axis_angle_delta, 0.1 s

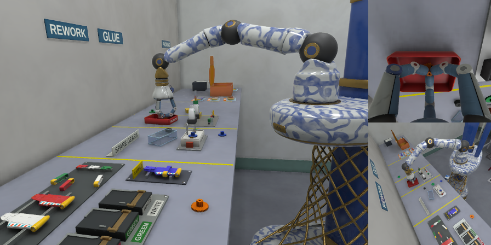R 498 -421 19, 0 0 -100, -32 95 0, 5, tips 0 -11 132, 9 5 132, -9 5 132. Base. Camera 746 699 282, -28 -93 -25, -95 30 -4

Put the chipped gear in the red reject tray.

position: 0.1 0.1 -1.1; rotation: -0.83 -0.55 -0.09 0.5; gripper: 0.0; thumb: 0.0 0.5 -0.3; index: -0.8 -0.4 -0.6; middle: 0.7 -0.4 -0.5
